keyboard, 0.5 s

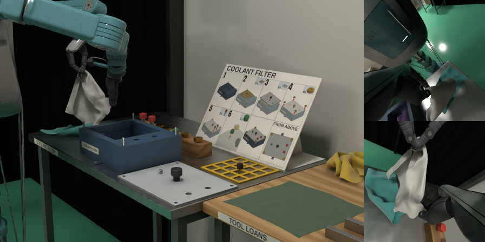R -254 381 1813, -8 99 -9, -5 9 99, 0, tips 14 45 123, 22 55 126, 5 49 123. L -362 265 1857, 18 97 14, 73 -23 65, 0, tips 15 -45 122, 21 -57 125, 4 -53 123. Base. Camera 511, 0 24 97, 100 0 0

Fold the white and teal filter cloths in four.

R> a6 r23 s2 k1 e13 l1 L> a14 f2 w26 i1 e16 l3
